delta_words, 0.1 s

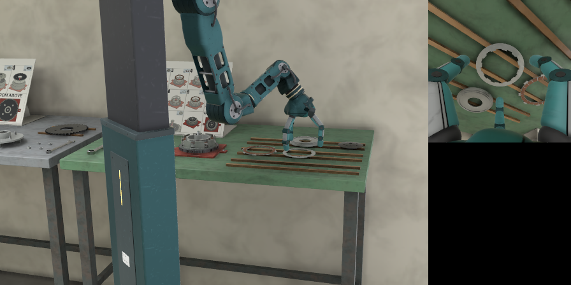R 268 508 1849, 0 100 0, -97 0 24, 119, tips 0 -68 153, 59 34 153, -59 34 152. Base. Camera 1404, -1 26 96, 100 3 0

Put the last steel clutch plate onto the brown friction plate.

R down 23 near 3 ccw 2 open 1t500500500i500501500m500501500 B500500500
